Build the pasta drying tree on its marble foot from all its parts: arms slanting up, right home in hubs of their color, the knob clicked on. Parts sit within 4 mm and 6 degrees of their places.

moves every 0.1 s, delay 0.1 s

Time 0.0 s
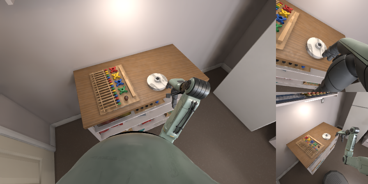C554 R548650349500600500493500600115t519487648i527625649m505626650r484626645e523658275 E496554

hold
E495491
E483473
E472457
E471456
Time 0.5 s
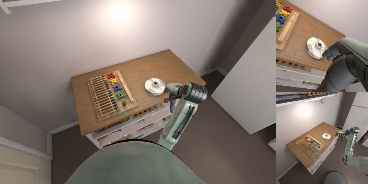C549 R541652350500600500488500599115t519487648i527625649m505626650r484626645e520660275 E493549

hold
hold
hold
hold
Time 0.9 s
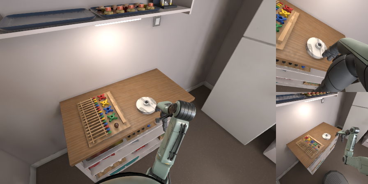C543 R533654352500600500481500598115t519487648i527625649m505626650r484626645e517663275 E489543

hold
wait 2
B499500499
B493500494
B484500487
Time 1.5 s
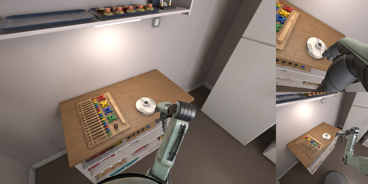C543 R533654351500600500481500598115t519487648i527625649m505626650r484626645e517663275 E489543

B474500479
R502498496 B466501472
B458501466
B452502463
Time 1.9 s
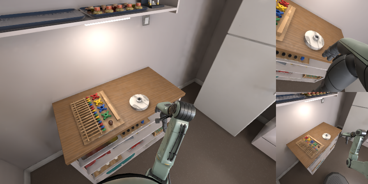C543 R534654352500600500481500598115t519487648i527625649m505626650r484626645e517663275 E489543

B447502458
B444502455
B442502454
B441503453
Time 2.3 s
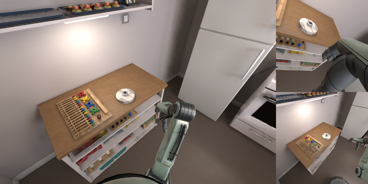C543 R533654352500600500481500598115t519487648i527625649m505626650r484626645e517663276 E489543

B442503454
B445502457
B449502461
B454502464
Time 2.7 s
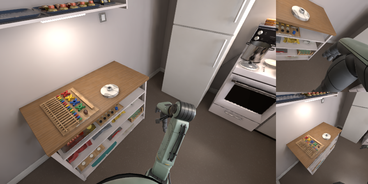C543 R533654352500600500481500598115t519487648i527625649m505626650r484626645e517663276 E489543

B461501470
B469501477
B478501482
R498501502 B487501489
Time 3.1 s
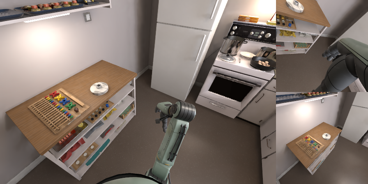C543 R533654352500600500481500598115t519487648i527625649m505626650r484626645e517663276 E489543

B497500496
B507500496
B519500490
B529500482
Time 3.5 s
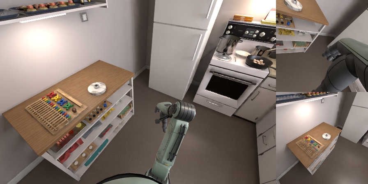C543 R533653352500600500481500598115t519487648i527625649m505626650r484626645e517663276 E489543

B538499475
R501501503 B546499470
B552499468
B555499467
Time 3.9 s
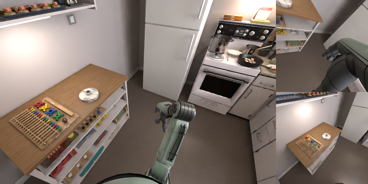C543 R534654352500600500481500598115t519487648i527625649m505626650r484626645e517663273 E489543

B556498466
B555498467
B551499471
B545499475
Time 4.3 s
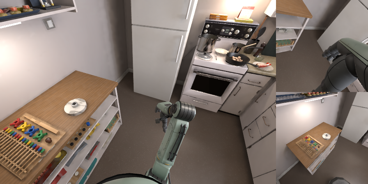C543 R534654352500600500481500598115t519487648i527625649m505626650r484626645e517663273 E489543

B537499477
B527499483
R500499497 B517500491
hold
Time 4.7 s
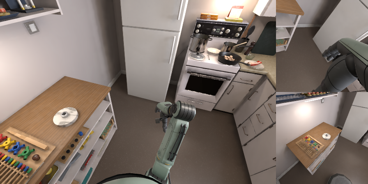C543 R533654351500600500481500598115t519487648i527625649m505626650r484626645e517662275 E489543

B503500505
B505500512
B510500519
B515500524
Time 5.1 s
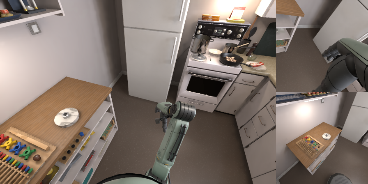C543 R533653352500600500481500598115t519487648i527625649m505626650r484626645e517663276 E489543

R498501503 B520500530
B523501536
B526501542
R499500500 B529501546
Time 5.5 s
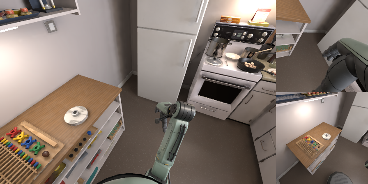C543 R533654352500600500481500598115t519487648i527625649m505626650r484626645e518663274 E489543

B532501550
B534502555
B537502559
B539502561
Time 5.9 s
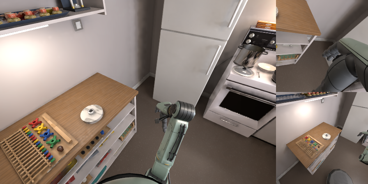C543 R533654352500600500481500598115t519487648i527625649m505626650r484626645e517663275 E489543

B540502563
B541503566
R499500500 B542503567
B542503565
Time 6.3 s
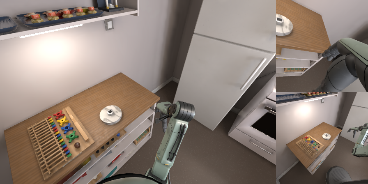C543 R533654352500600500481500598115t519487648i527625649m505626650r484626645e517663275 E489543

B542503565
B541503564
B539503562
B538502560
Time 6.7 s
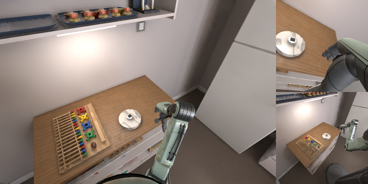C543 R533654352500600500481500598115t519487648i527625649m505626650r484626645e518663273 E489543

B536502556
B534502554
B531502550
B528502544
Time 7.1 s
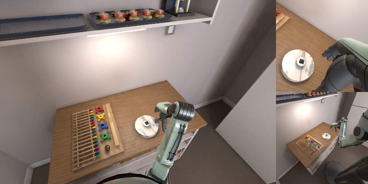C543 R533654352500600500481500598115t519487648i527625649m505626650r484626645e518663273 E489543

B525502538
R501499499 B522501532
B517501526
B513501522
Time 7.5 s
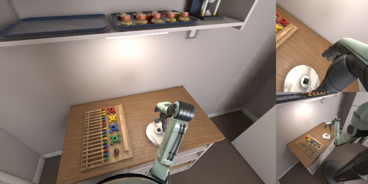C543 R533654352500600500481500598115t519487648i527625649m505626650r484626645e517663275 E489543

B510501517
R501499498 B506501510
hold
hold
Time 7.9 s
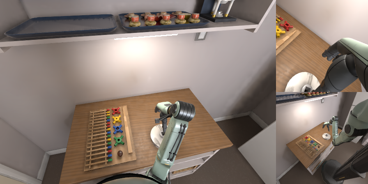C543 R533654352500600500481500598115t519487648i527625649m505626650r484626645e517663275 E489543

B500500500
hold
Ri501500500m501500500r500482501
Ri503500500m502500500r500449490
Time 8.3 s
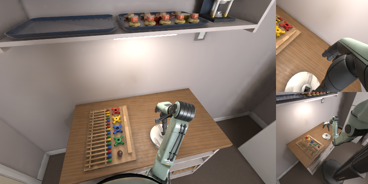C543 R533654352500600500481500598115t519487648i528625649m505626650r484621646e517663275 E489543

Rm502500500r502428457
Rm502500500r503446438
Rr502478450
Rr501498477
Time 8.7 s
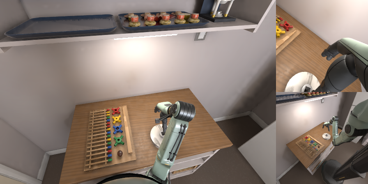C543 R533654352500600500481500598115t519487647i530625649m508626650r486548587e517663276 E489543

Rr500501493
Rt500501500i500496501m500499500
R502505500500501500500t500504501i500493501m500495500r500500499
R504512500500502500500t500507501i501491500m500492500
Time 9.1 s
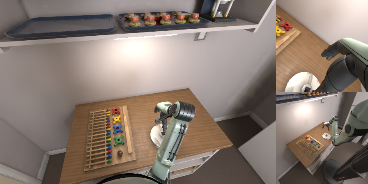C543 R533654352500600500481500598115t520488648i530622650m508625650r486549580e517663275 E489543

R506518500500503500500t500509501i501490500m500490500
R508522500500505500500t500510500i500490500m500490500
R510530499500506500500t500511500i500490500m500490500
R512537499500507500500t500511500i500490500m500490500
